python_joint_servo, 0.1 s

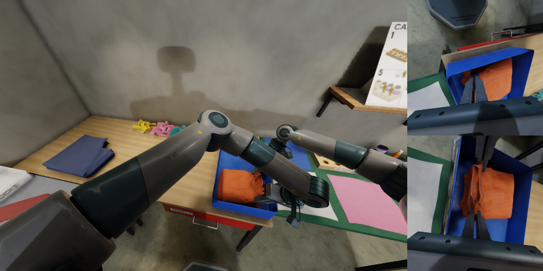R joints 72 41 -86 89 -80 77 -137, 590 -185 63, -23 34 -91, 4 94 34, 7. L joints 87 -23 -112 85 -99 92 107, 445 -184 64, 25 32 -91, 3 94 34, 5. Torso joints 743. Base. Camera 140 11 677, 75 13 -65, 16 -99 0
right.servo_j([1.258, 0.716, -1.493, 1.548, -1.390, 1.348, -2.383])
right.gripper.move(0.007)
left.servo_j([1.513, -0.409, -1.961, 1.490, -1.732, 1.606, 1.859])
left.gripper.move(0.005)
torso.move(0.743)
base.move(0.000, 0.000, 0.000)

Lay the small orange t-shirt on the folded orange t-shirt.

right.servo_j([1.254, 0.715, -1.491, 1.544, -1.387, 1.345, -2.388])
right.gripper.move(0.008)
left.servo_j([1.509, -0.411, -1.963, 1.485, -1.731, 1.609, 1.856])
left.gripper.move(0.003)
